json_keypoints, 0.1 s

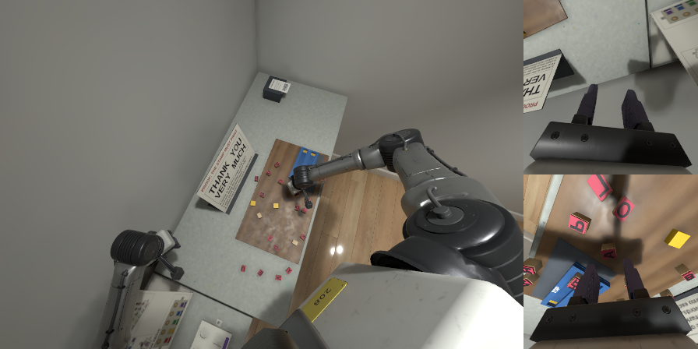R 306 -335 75, 0 -1 -100, 19 98 -1, 40. L 400 189 298, 0 0 -100, 0 100 0, 40. Base. Head -40 69. Camera 203 -36 965, 28 -23 -93, -64 -77 0
{"right": {"points": [305.9, -334.2, 195.0, 300.1, -364.2, 75.2, 311.3, -305.6, 74.8]}, "left": {"points": [399.7, 189.3, 417.6, 399.7, 219.6, 297.7, 399.8, 159.3, 297.6]}, "base": [0.0, 0.0, 0.000], "head": [-0.694, 1.199]}

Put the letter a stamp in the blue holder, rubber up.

{"right": {"points": [305.9, -334.4, 184.0, 299.9, -364.2, 64.1, 311.4, -305.6, 63.9]}, "left": {"points": [399.7, 189.8, 417.6, 399.7, 219.9, 297.6, 399.7, 159.6, 297.6]}, "base": [0.0, 0.1, 0.000]}
